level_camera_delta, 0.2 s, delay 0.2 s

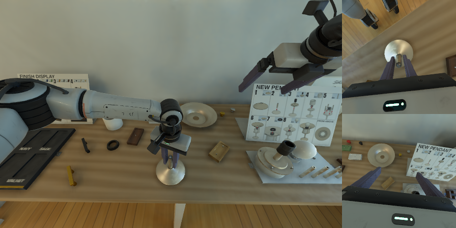R 311 195 377, 5 82 57, 100 0 -10, 128. L -2 470 267, 0 100 0, -92 0 40, 30. Base. Head 0 39. Camera 538, 0 63 78, 100 0 0

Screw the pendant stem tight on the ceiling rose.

L500500500500397500500 B500500500
